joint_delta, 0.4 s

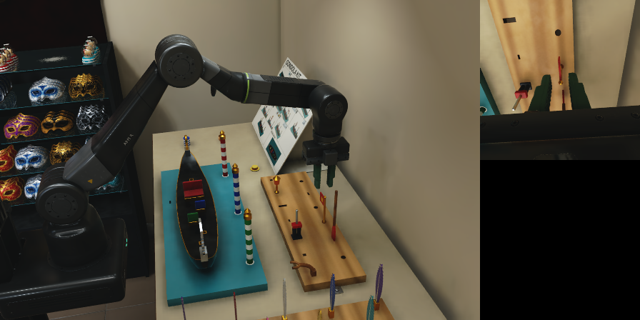R joints -3 54 49 0 78 -87, 720 -28 139, -1 0 -100, 100 0 -1, 23. Torso joints 477. Base. Camera 353 -1007 805, 13 86 -50, 98 -18 -5

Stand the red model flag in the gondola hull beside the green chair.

R500504508500485500500
